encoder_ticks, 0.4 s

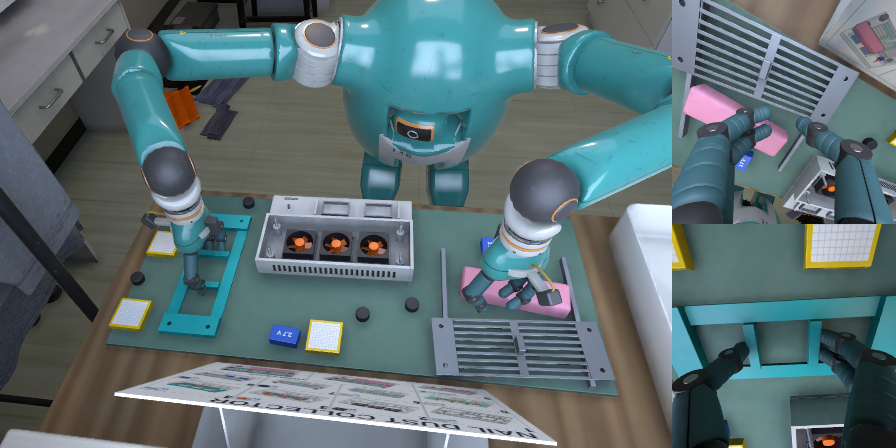R joints 106 96 -73 104 -79 85 33, 498 -386 824, 0 0 -100, -100 0 0, 74, tips 0 -46 145, 12 45 146, -12 45 146. L joints 136 54 -90 84 -70 88 -9, 568 99 897, 0 0 -100, 39 -92 0, 26, tips 0 22 145, 12 -21 147, -12 -21 147. Torso joints 321. Base. Camera 966 -76 1519, -64 -10 -76, -11 99 -3
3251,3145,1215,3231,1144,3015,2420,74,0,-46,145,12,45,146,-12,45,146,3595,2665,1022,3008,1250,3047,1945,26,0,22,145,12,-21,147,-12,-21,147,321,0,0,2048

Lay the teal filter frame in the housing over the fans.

3249,3146,1214,3231,1142,3011,2419,59,0,-14,139,12,16,142,-12,16,142,3540,2688,1035,2941,1211,3051,1633,26,0,22,146,12,-21,147,-12,-22,147,321,0,0,2048
